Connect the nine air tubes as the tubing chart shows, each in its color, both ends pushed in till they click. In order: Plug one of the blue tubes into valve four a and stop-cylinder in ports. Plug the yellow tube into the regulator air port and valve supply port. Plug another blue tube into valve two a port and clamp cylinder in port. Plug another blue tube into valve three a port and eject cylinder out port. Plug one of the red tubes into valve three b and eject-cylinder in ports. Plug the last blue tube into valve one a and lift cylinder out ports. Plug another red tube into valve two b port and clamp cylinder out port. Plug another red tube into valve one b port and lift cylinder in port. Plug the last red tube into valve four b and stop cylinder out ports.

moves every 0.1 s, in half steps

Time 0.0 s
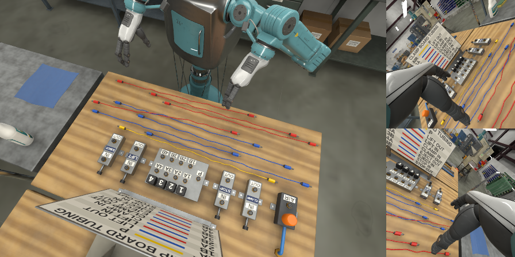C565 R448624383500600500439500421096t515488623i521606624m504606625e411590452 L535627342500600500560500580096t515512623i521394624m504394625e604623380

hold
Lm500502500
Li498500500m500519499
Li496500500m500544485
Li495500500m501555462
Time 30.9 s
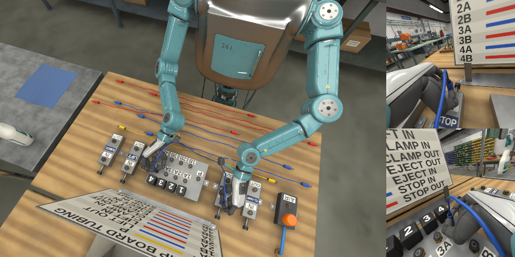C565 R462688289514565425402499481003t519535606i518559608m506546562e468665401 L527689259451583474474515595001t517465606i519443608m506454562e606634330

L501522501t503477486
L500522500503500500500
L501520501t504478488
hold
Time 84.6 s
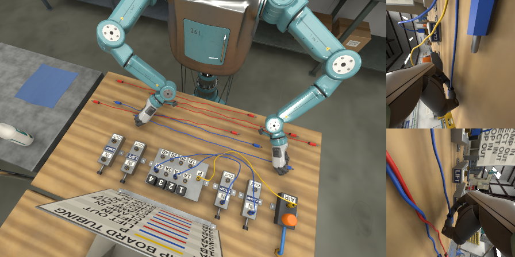C565 R433695355430567525466500406003t519534607i520558608m506545562e425618395 L603701297569567473536501593002t517466606i519442608m506455563e623619364

hold
R499490496496502496500 L501504501
R496478493492504488500 L501496501
R492466488485506481500 L501484501
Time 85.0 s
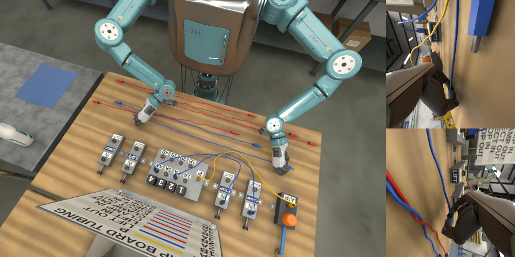C565 R433693354433570524464499407003t519534607i520558608m506545562e422617396 L603701297569567473536500593002t517466607i518442608m506455563e623619364

R488456487481508476500e458464522 L497470500t504477484i505521485e507480502
R488450487480510472500e455460528 L480442499501498510500t503481488i504518488m500499499
R488448487480510472500 L459414497503494524500t502485491i503514491m500499498
R488448487477510472500 L445396496504492534500t501489493i502511494
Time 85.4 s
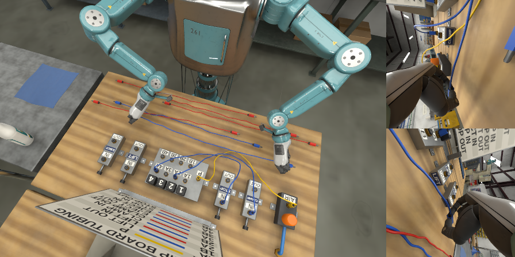C565 R431684351449584517457493410003t518534607i520558608m506545562e413609402 L598690297564573475534502594003t517466607i518442608m506454562e626613366

R488448487477510472500 L436390496505492538500
R487448485480510472500 L428394492505492538500t502487492i503513492m500501501
R488448484480510472500 L418404493507492540500t502488493i503512493
R488452484477510472500 L404426493507492540500t501489494i502511494e476470476
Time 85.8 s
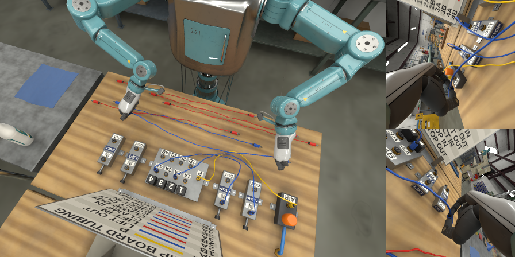C565 R429673348469595506449489415003t518534607i520558608m506545562e404605411 L582668296542589482527507596002t518466606i519442608m506455562e628606367

R487454485477508472500e468482540 L391448491505492541500
R484460482480508472500 L383472490505492538500
R483466478480510472500 L379490491505492538500t502488493
R479474471477510472500 L377498490505492538500t502485491i503514491
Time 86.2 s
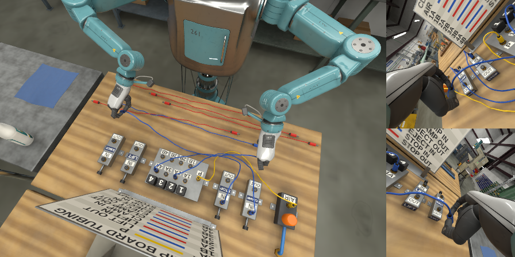C565 R427665343489599492441487421003t518534607i520558608m506545562e398602419 L557661294516598487519510598002t517466606i518442608m506455562e618604359

R476482468477510472500 L379500491504492537500t502483490i503516490e435506462
R472490463479510471500 L379500491504492537500t503481488i504518488e432508464
R469496460479510471500 L379502491504492537500t503479486i504520485e435514470
R469502460477508472500t501514493i501487492m500500501 L379504491504492537500t504477484i504521483e432522473
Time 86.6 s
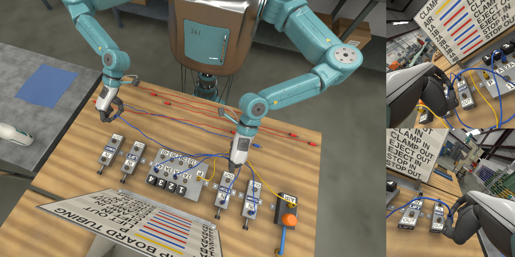C565 R422662335509597477432488427003t518534607i520558608m506545562e394605425 L530661293490599491510510599002t517466606i519442608m506455562e605606351

R471502459477508472500t501511494i501489493 L377502490504494537500e430524477
R471510462479510474500t502513493i501487492 L379500491504494537500i505521484e425528479
R475518466479510474500t502512493 L379500491504492537500e424530485
R481528474477510472500t502513493 L379502491504492537500e420532489
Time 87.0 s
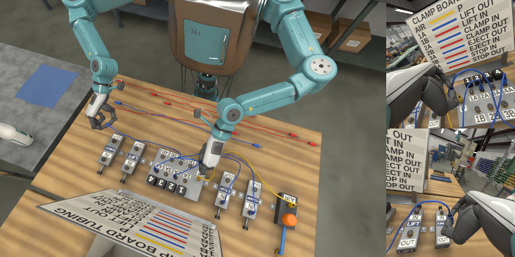C565 R417664326525589461426492434003t519534607i518558608m506545563e393609427 L503661291464593494502508600002t519466607i518442608m506455562e589612347

R485536481477510472500t500512493i502489493 L377504493504492537500e417534495
R488544487477510472500t500512493 L381516492505492538500e419542503
R491552490477510472500i502489494 L388532493505492541500e420554510
R496554493483508478500 L418564493504492540500e440570520
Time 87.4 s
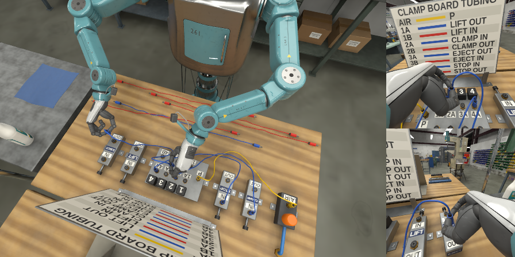C565 R414672322539574445420497440003t519534607i518558608m506545563e393619430 L477664289440580495495503600002t519466607i518442608m506455562e571620347

R499554496488506484500 L453596496503492536500e460584528
R500542497 L482594498500494524500e476572527
R500530500497500497500 L496568498499498511500
R500514500 L501534499t502476484i505523484
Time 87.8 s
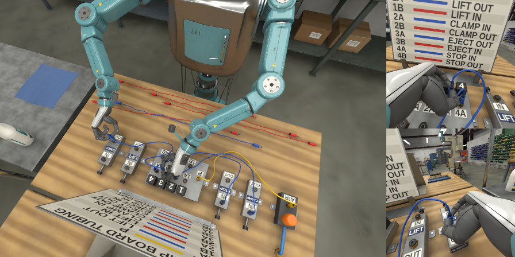C565 R414681322543568440418500442003t519534607i518558608m506545563e395626431 L470681289427568494491500600002t519466607i518442608m506455562e564634352

L501514501t501480487i504520487
Lt501483490i504516490m500499498
Lt500487493i502513492m500499499
hold
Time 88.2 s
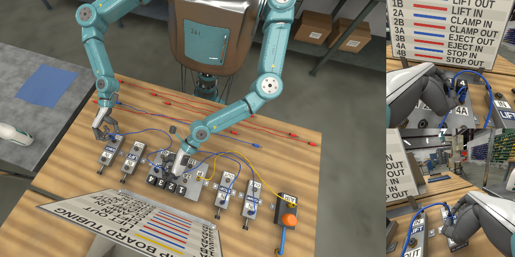C565 R414682322543568440419500442003t519534607i518558608m506545563e395627431 L470682289427568494491500600002t518466607i520442609m506454561e564635353

Lt501487493m500500501
hold
Li495511493
hold
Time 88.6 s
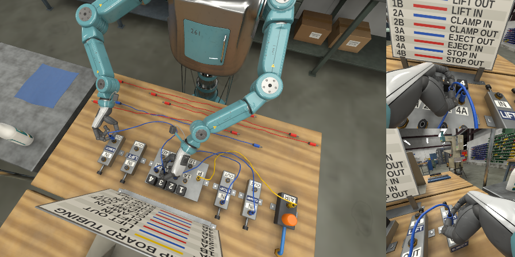C565 R414682322543568440419500442003t519534607i518558608m506545563e395627431 L470683289427568494491500600001t516465606i526444608m506454562e564635353

hold
Li493509494m500501501
hold
Li496511493
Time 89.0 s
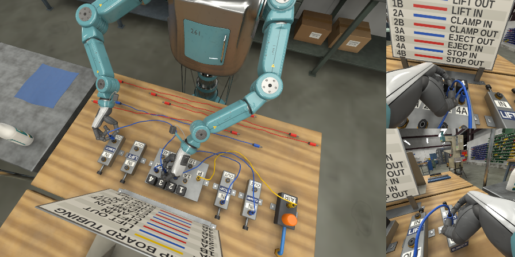C565 R414682322543568440419500442003t519534607i518558608m506545563e395627431 L470683289427568494491500600002t516465607i518442609m506455563e564635353

hold
Li503514492
hold
hold
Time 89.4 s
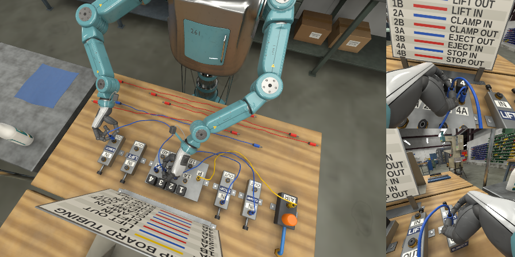C565 R414682322543568440419500442003t519534607i518558608m506545563e395627431 L470683289427568494491500600002t517466607i518442609m506455563e564635353

hold
R497502500498500504500 L502502493498508504500
R493506498498500507500 L503502489498516507500
R490508498497500508500 L505502487497518508500
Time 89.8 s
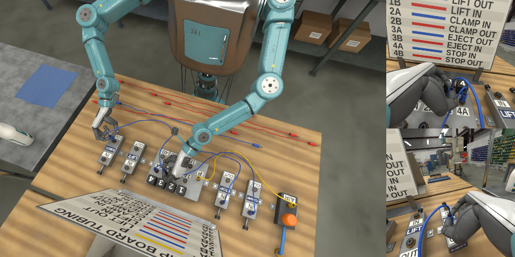C565 R414682322541569440419498442003t519534607i518558608m506545563e395627431 L470683288425566497497501600002t517466607i518442609m506455563e564634352

R493504498498500507500 L505500490497516508500
R494502500t499512493 L505500493497510506500
R497500500500500503500 L502500496500504503500
hold
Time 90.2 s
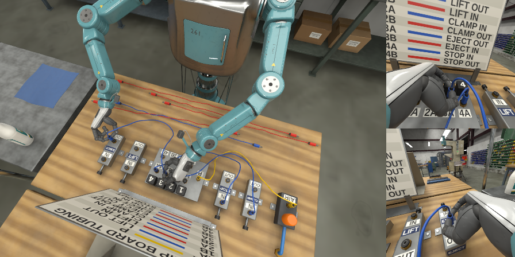C565 R412683321539570439419494442003t518534607i518558608m506545563e396628431 L471683287422563502505502600002t517466607i518443609m506455563e565633352

hold
hold
R501502499502500493500 L499502501501500499500
R501504499503500489500 L499506501
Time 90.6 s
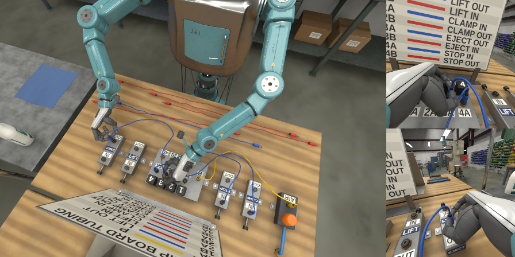C565 R413683321540569440419496442003t518534607i518558608m506545563e396628431 L471683287423563503505502600002t517466607i518443609m506455563e564632351

L500510500501500499500
R500504500500500497500 L500514500
R500508500 L499512501497500500500
R500512500 L500512500494500500500
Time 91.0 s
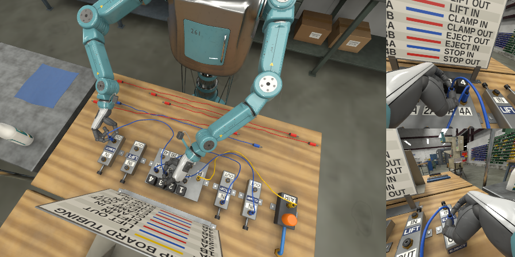C565 R413684321542568440419499442003t518534607i518558608m506545563e396628431 L470685287423564503505502600002t517466607i518443609m506455563e563633352

R500514500 L501514501494500500500t502484491i503515490
R500516500 L501516501493500498500t502482490i504517489
R501518501503502500500t501514492i503487492 L503520500493500498500t502480488i504519487
R500520503t501516491i503484490 L501522499493498498500t503477486i505521485
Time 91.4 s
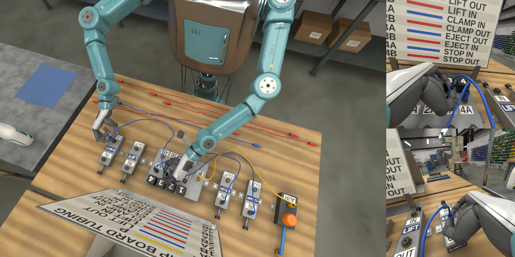C565 R413685321542568440418499442003t518534606i518558608m506545563e396629430 L471686287423564499505507600002t518466607i518442609m506455563e563637354

R501522501t501519489i504482488 L500520500494498500500t503475484i506523483
R501520501t502521487i505481486 L503520500t503474483i506524482
Rt502523486i504479485 L501520499499500499500
R501518501504500499500t502524485i505478484
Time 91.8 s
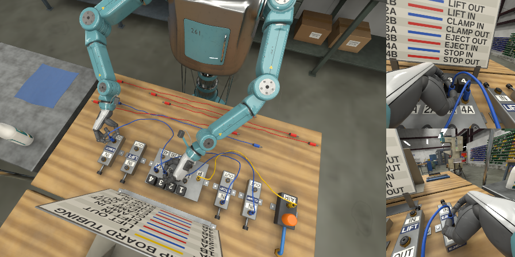C565 R413687321541568440418499442003t518534606i518558608m506545563e397630430 L471687287423563497505511599002t520466607i518443609m506455563e563639355

hold
hold
hold
hold
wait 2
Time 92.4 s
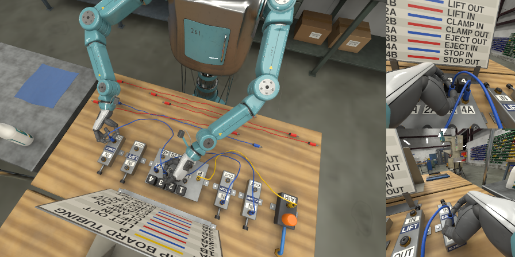C565 R413687321542568440418499442003t518534606i518558608m506545563e397630430 L471687287423563496505512599002t520466607i518443609m506455563e563640355

L501522501501500499500
L501528501
L504534502
L504536502
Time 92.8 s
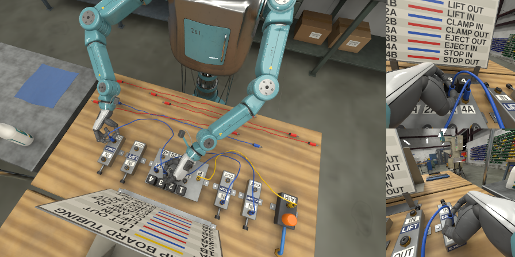C565 R413687321542568440418499442002t518534607i518558608m506545563e397630430 L471687287422563496505513599002t521466607i519443609m506455563e563640355

L501534501504498496500
hold
hold
R500512500501500499500t501518489i503482488 L501522501504500499500i505523482
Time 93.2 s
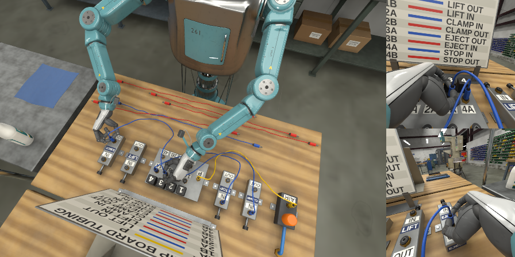C565 R413687321542568440418499442002t518534607i518558608m506545563e397630430 L471687287423564496505513599002t521466607i519443609m506455563e563641356

R500506500t500507497i501493497 L501512501501500499500t499481489i503517488m500500502
R500502500500500500500t500499500i499500500 L500506500t498494497i501503495m500501506
R501500499t500498500i499501500 L499500501501500501500t497505500i499493498m500503509
R500498500t500497500i500502500 L499496499t497507501i498491499m500501505
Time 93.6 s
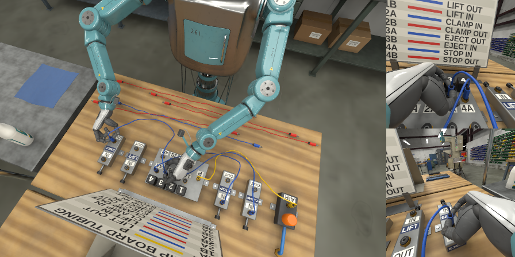C565 R413686321542568440418499442005t518532607i518559608m506545563e396630430 L471687287423564495505513599004t518468607i519439607m506458569e564641356

Rt500497501i500503500 Lt498508501i498491500m500500505
R500498500t499495500i499507499m500500502 L500498497t499504500i499496501m500499505
Rm500499506 Lt500501499m500499505
Rt499498499m500498507 Lt500499499i500501500m500498505
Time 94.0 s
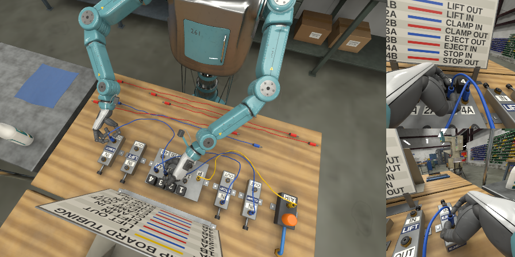C565 R413686321542568440418499442012t518528607i517566608m506544567e396630431 L471686287423563496505513599013t517473607i517433608m506457575e564641355

Ri500501500m500499507 Li500501500m500499501
R500500500m500500506 L499498501m500500499
R500492500 L494486505509500498500
R501484499500502497500 L488476511516500494500
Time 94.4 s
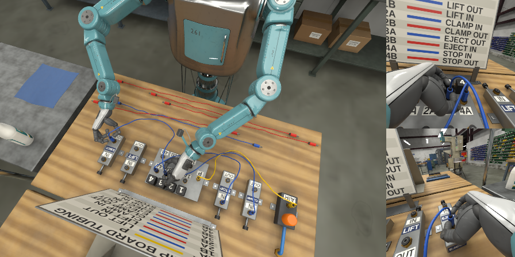C565 R413685321542568440418499443012t517528606i517566608m506543573e396629431 L470684288423564498505509599012t517472606i517434608m507457575e565639355

R506480497e496484496 L488476522519500491500e501450477
R513482496500500497500 L490486534517500492500e506462483
R524488503 L494496532512500495500
R534492510500500497500 L499502525
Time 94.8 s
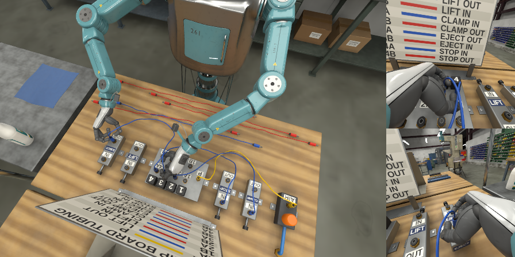C565 R417681321543568440418501443012t517528606i517566608m506543574e396627430 L468682294427568504505499600012t517472606i517434608m507457575e566632351

R531498513
R521502511 L501502504
R508510506 L501512499
R500518500 L499522496
